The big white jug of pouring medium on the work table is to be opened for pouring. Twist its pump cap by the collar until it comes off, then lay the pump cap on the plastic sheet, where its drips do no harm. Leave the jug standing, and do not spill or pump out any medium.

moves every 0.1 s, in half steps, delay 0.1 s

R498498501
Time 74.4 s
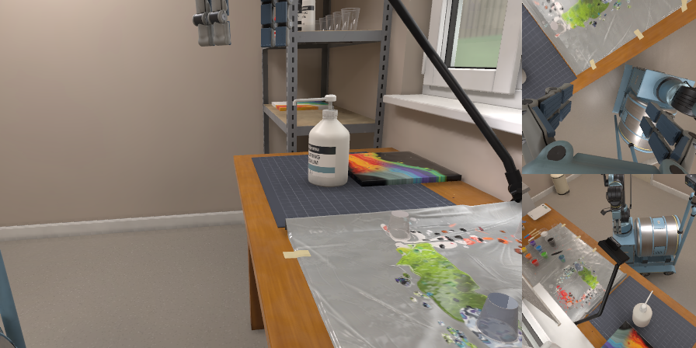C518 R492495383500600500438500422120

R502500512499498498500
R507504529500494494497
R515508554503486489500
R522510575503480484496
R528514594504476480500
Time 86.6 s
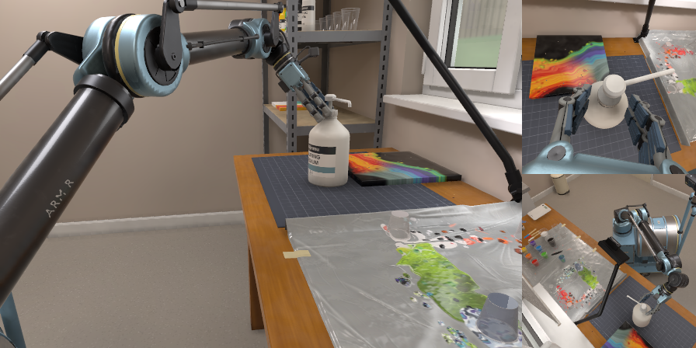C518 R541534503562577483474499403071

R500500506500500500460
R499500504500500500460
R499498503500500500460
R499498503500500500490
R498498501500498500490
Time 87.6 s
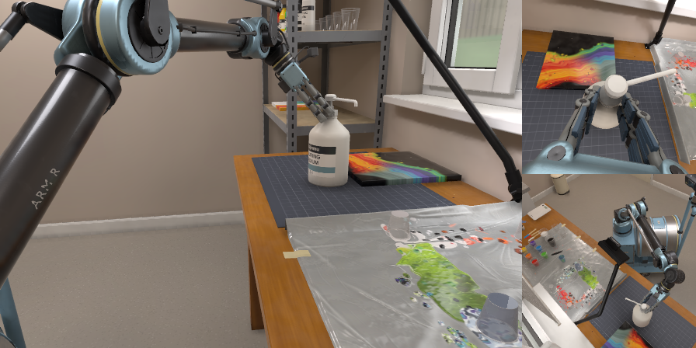C518 R541534503564577500501499400040

R499500492500432500500
R501500491501428502500
R502500493500430500500
R505498494500438500500
R503498495500448500500
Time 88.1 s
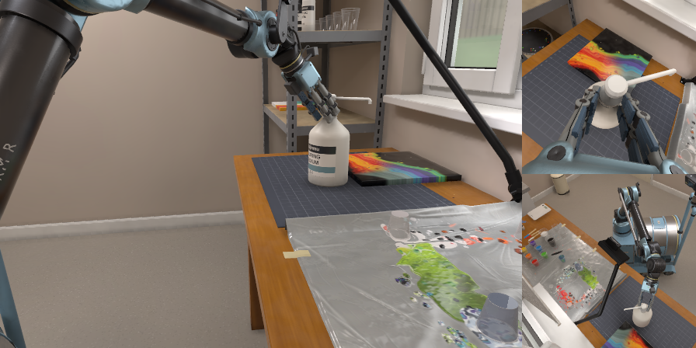C518 R542534500554577534554499416040

R503498497501460502500
R502496499500472500500
R498496501500486500500
hold
hold
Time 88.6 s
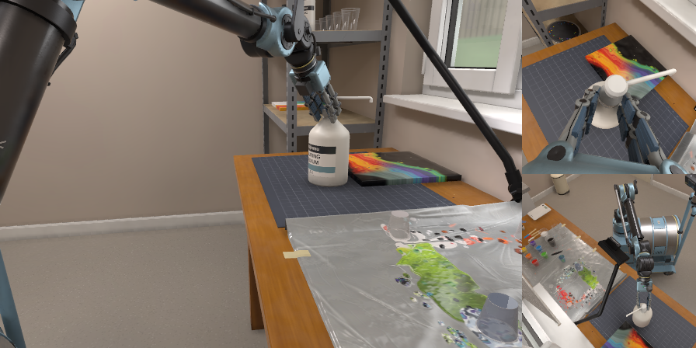C518 R543534499543577547574499433040

hold
R498498501500500500500
hold
hold
hold
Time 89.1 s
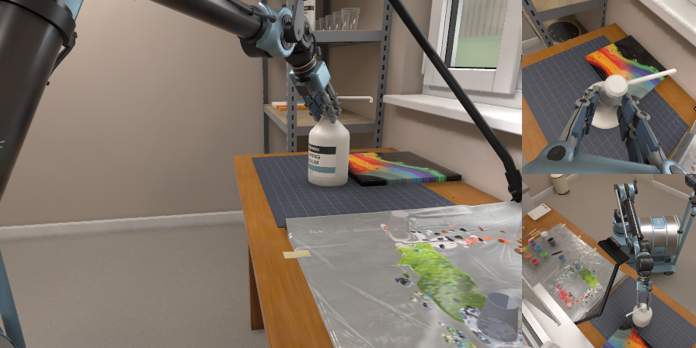C518 R543534499543577547574499433040

R497498503500500500530
hold
hold
R500500500
hold
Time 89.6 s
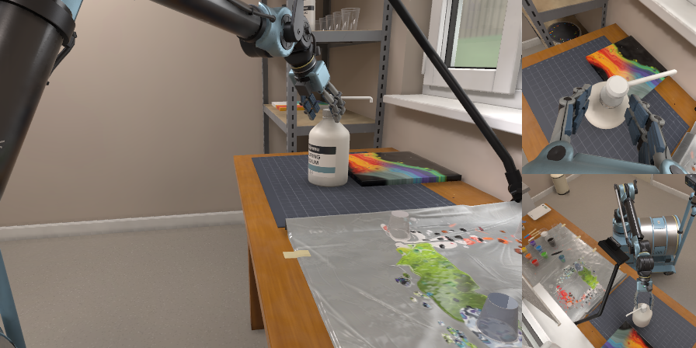C518 R543534499543577548574500433070

R496500501502512499500
R492502501503528497500
R487504504505546494500
R487502511505562490500
R490498516506574486500
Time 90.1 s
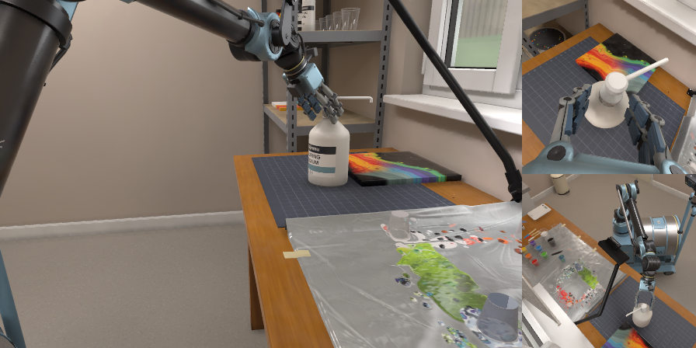C518 R541535500559573534551500414070

R491496518503578484500
R493498517501578485500
R493500519499574484500
R499498515499566484500
R507494510498558486500
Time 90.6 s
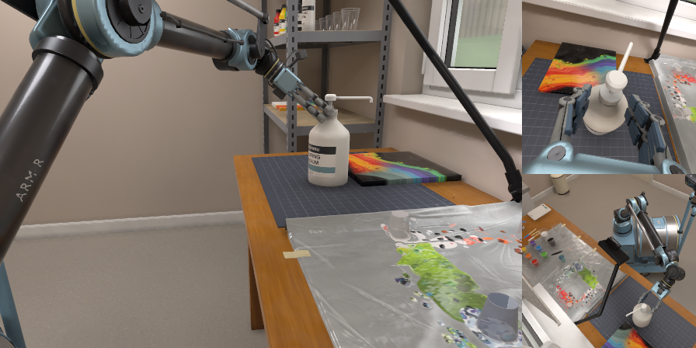C518 R540534504576564489487499401070

R514490506496550489500
R519486500497540490500
R522482495498528492500
R520482491498518494500
R513488494499510496500
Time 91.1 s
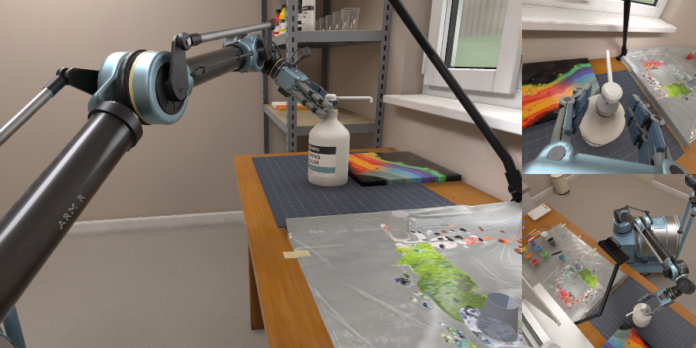C518 R545530503573558464456500410070

R506492498
hold
hold
hold
hold
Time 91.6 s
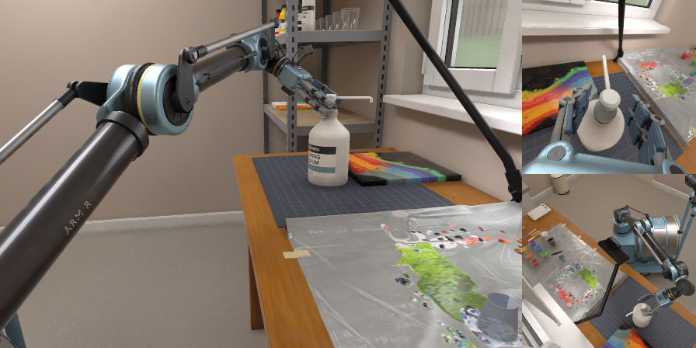C518 R546530503573557463455500411070

hold
R499498504
hold
hold
hold
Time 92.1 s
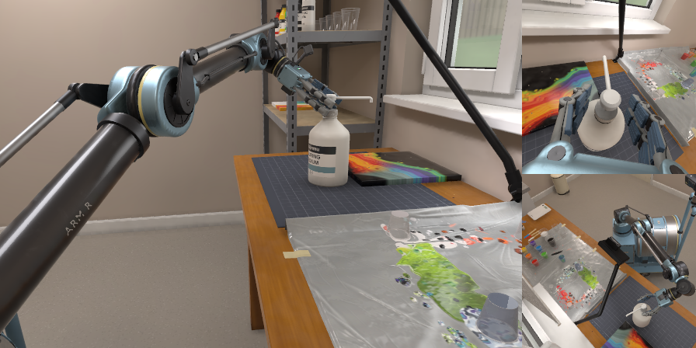C518 R546529503573557463455500411070

R499500503500500500486
R499500504500500500460
R499498504500500500460
R499498503498500501460
R499498503500500500490
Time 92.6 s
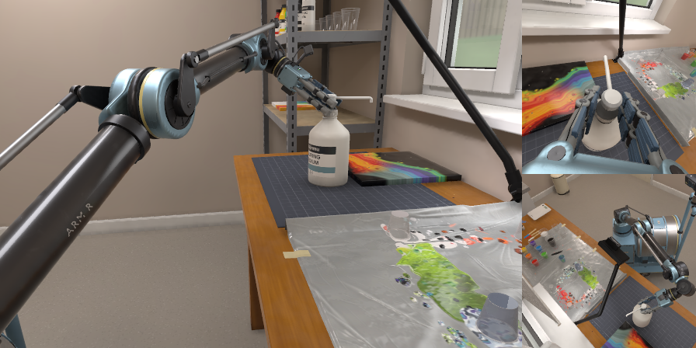C518 R546530503573557463455499411040

R499498503500500500490
R499500503500492500490
R501500502500482500500
R501500502500470500500
R501500502500460500500
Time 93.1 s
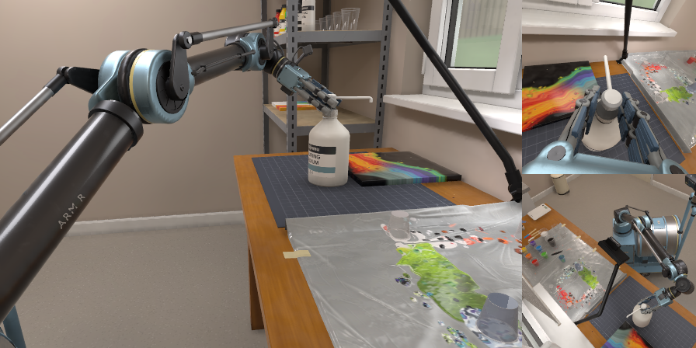C518 R546530503577557471466499406040

R498500501500448500500
R498500501500438500500
R498500501500434500500
R499500503500432500500
R501500502500430500500
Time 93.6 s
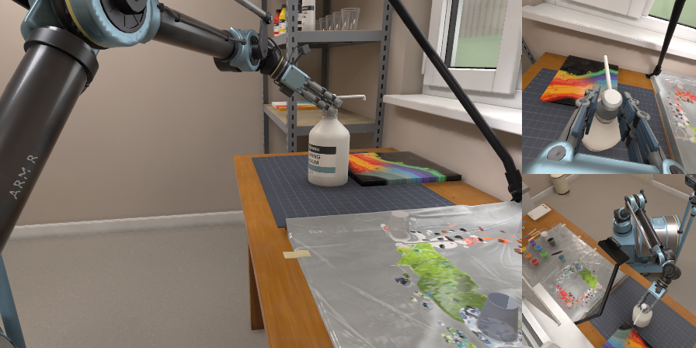C518 R546530503581557510513499401040

R499500503500428500500
R501500502499432503500
R501500502498438501500
R501500502500442500500
R501500502498446501500
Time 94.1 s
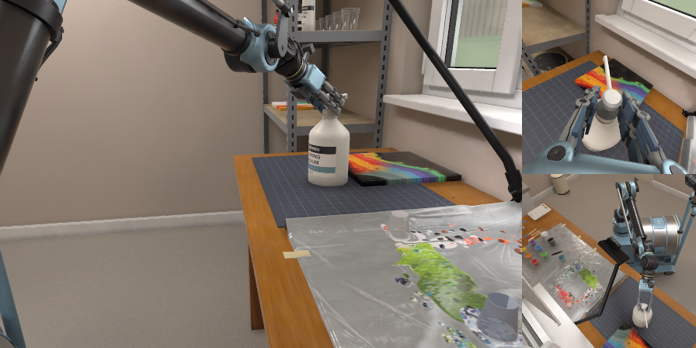C518 R546530502560558555568500426040

R501500502498450501500
R501500502498450501500
R501502504498448501500
R501502504498442501500
R501502504497438499500
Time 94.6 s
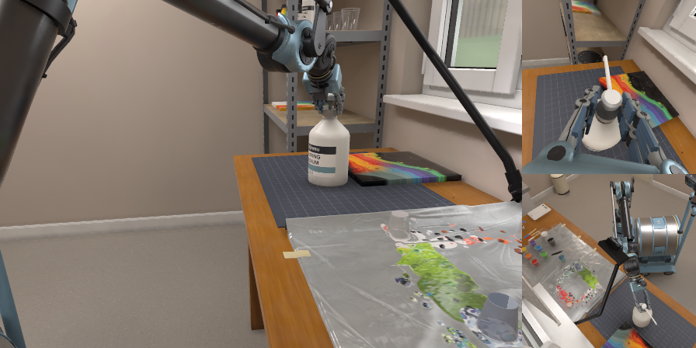C518 R546530502528557577594500466040

R501502504497434499500
R501502504498434501500
R501500502498440501500
R501500502497450499500
R499500503497462499500
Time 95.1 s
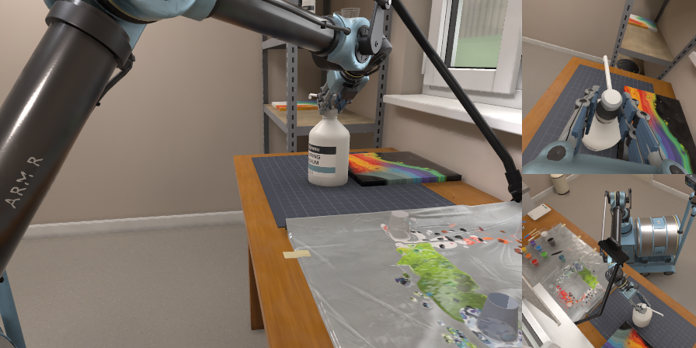C518 R547529502483557580598500521040

R499498503498474501500
R499496503
R499494503
R498496501500500500500
hold
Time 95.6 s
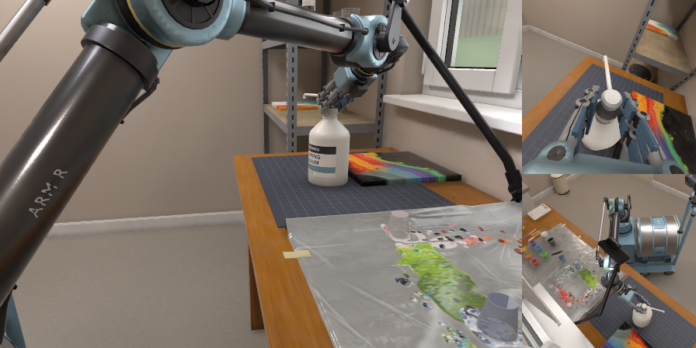C518 R547528502471558576593500536040

hold
hold
hold
hold
hold
hold
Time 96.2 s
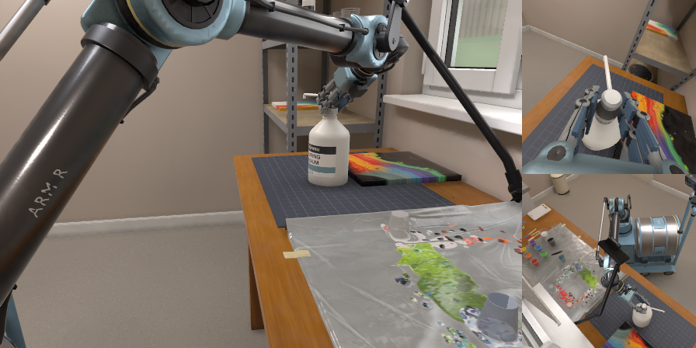C518 R547528502471558576593500536040

R498488501
R498478501
R498472501
R498470501
R498476486
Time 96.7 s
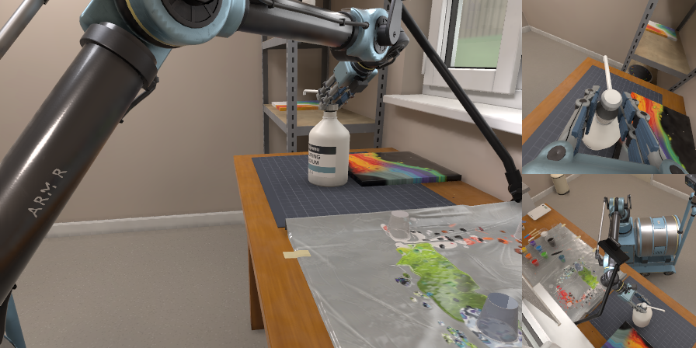C518 R547525502471558576593500536040

R500484468501500497500
R503490449499500496500
R502496434497498497500
R501508411497500497500
R498522396495500497500
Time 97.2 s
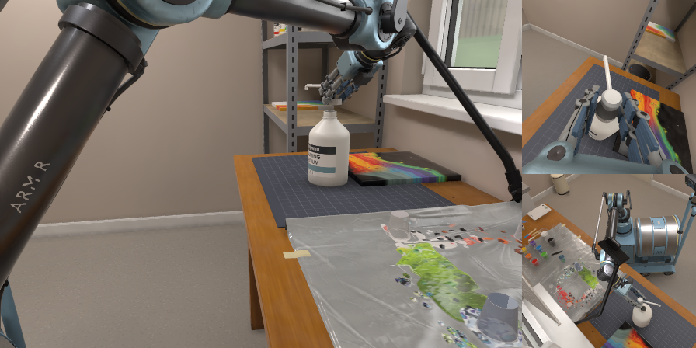C518 R547521492472559576593499536040

R494536387492500496500
R494544387491502497500
R494550387491502497500
R492552389489502499500
R492552389489502499500
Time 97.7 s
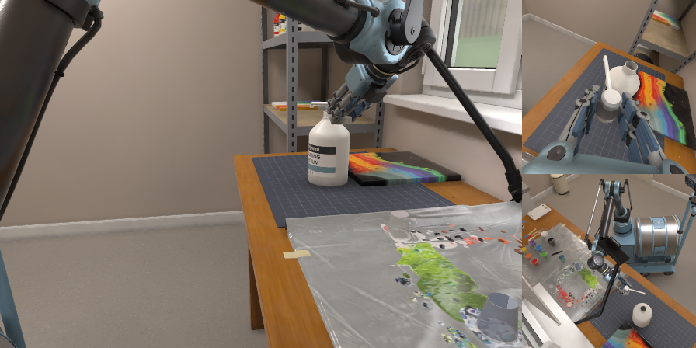C518 R546532460475563573594498534040

R492552389491502499500
R492552389491502497500
R492552389489500497500
R494552389489500499500
R494554389491502499500
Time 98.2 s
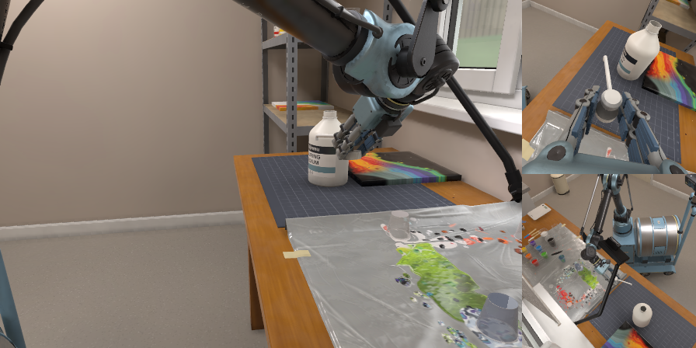C518 R545545433477568570595498532040

R494554389491502499500
R493554391489502499500
R495554390489502499500
R493552393491502497500
R495550405491502499500
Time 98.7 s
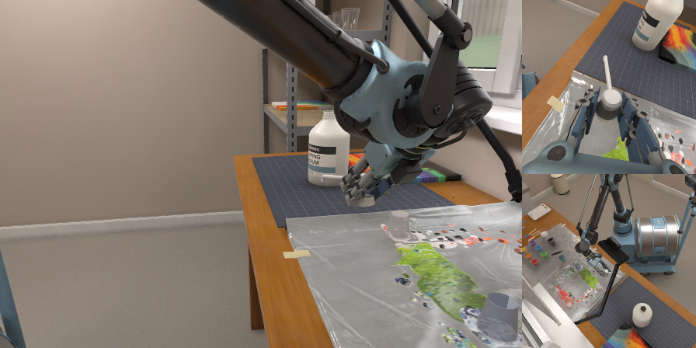C518 R543559404479573566595500530040

R496546422491502499500
R498542440491502499500
R497536457491502499500
R498530473
R500526485496500499500
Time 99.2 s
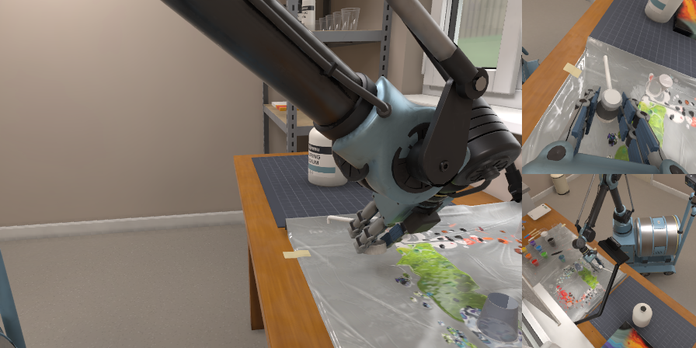C518 R542571384482577562596500528040

R501520496496500499500
R501512502
hold
hold
hold
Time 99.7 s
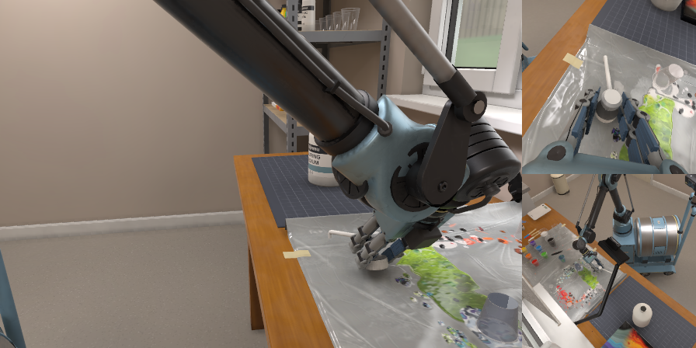C518 R542576383482578560596500528040

hold
hold
R498502501
R498508501
R498510501
R499510503
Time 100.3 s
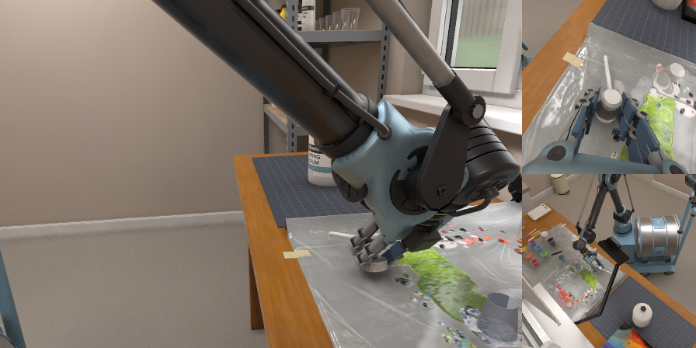C518 R542577383482578560596500528040

R499510503
R498498501
R499498503
hold
hold
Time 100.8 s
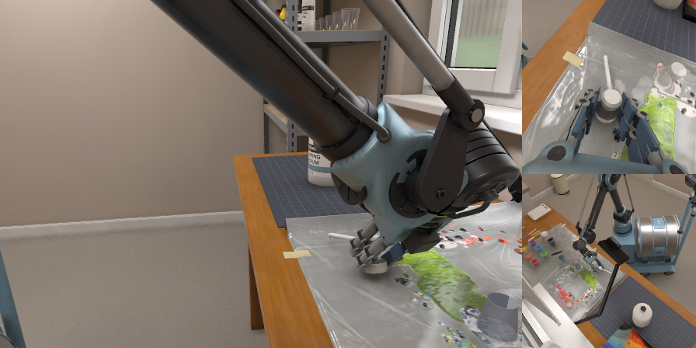C518 R542578383482578559596500528040

hold
hold
R498498501500500500530
hold
hold
R501498502
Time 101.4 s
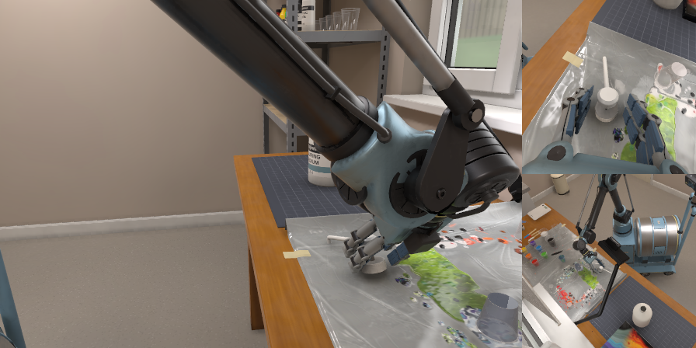C518 R542578382482578560596500528070

R500494500
R501482496
R503462489
R506436479
R507414470500500500520
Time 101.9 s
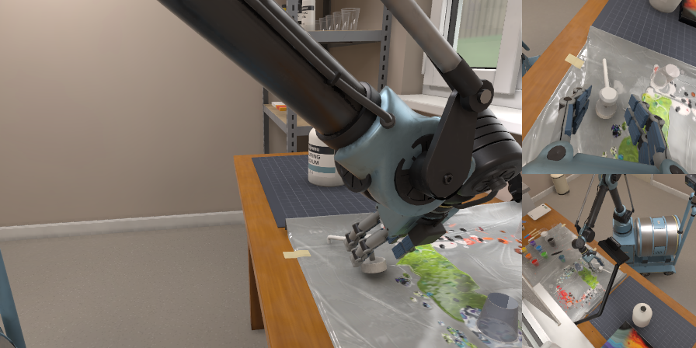C518 R543572381482578559596500528070

R508402466
R508400466500500500540
R507406468
R506420473500500500516
R504442480
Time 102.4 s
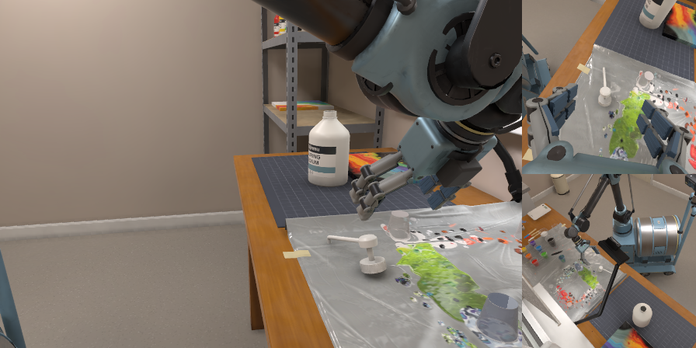C518 R546548372482579559596501528112

R502462487
R499480496
hold
R499498503
hold
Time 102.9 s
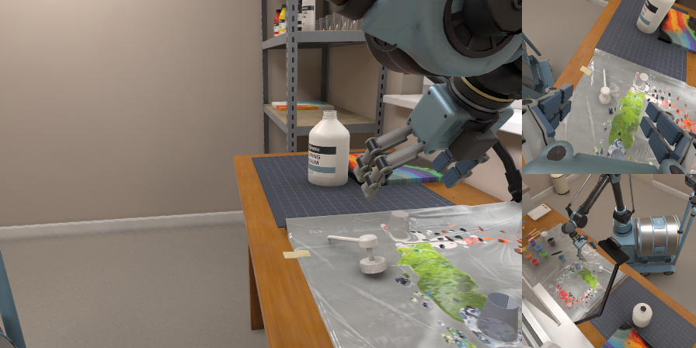C518 R546541369482579559596501528120

hold
hold
hold
hold
hold
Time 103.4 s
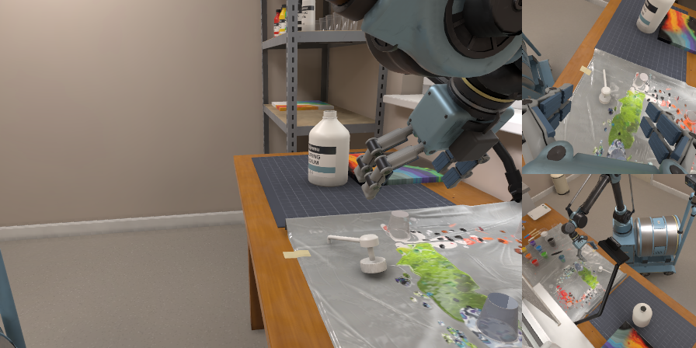C518 R546541369482578559596501528120

hold
hold
hold
hold
hold
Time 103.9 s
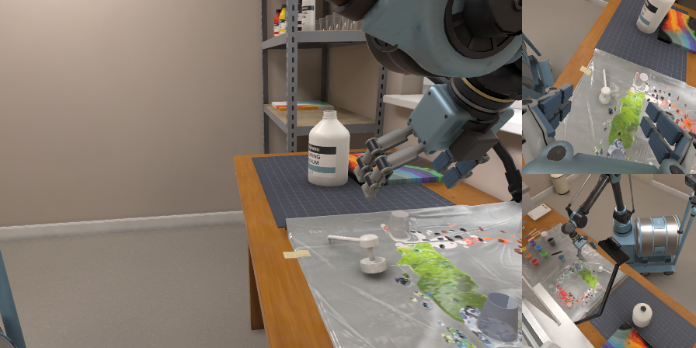C518 R546541369482578559596501528120

hold
hold
hold
hold
hold
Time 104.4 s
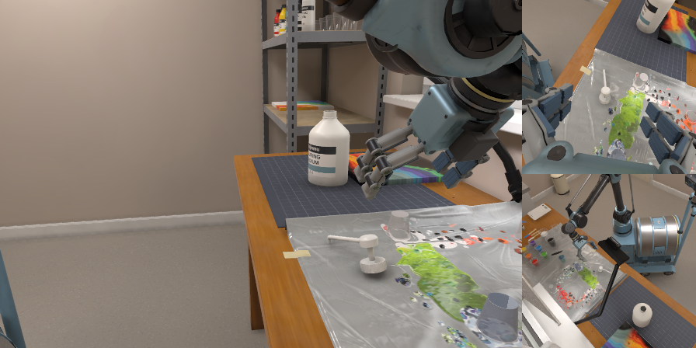C518 R546541369482578559596501528120

hold
hold
hold
hold
hold
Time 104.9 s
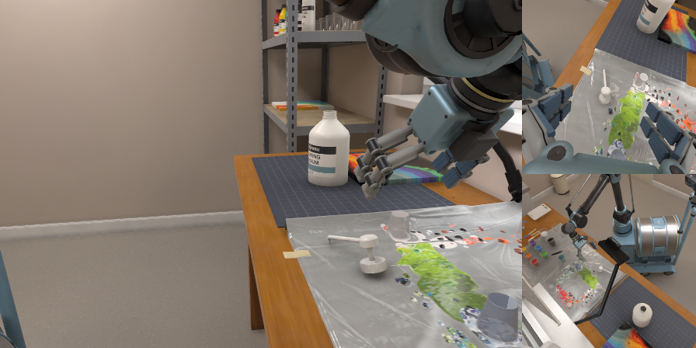C518 R546541369482578559596501528120

done
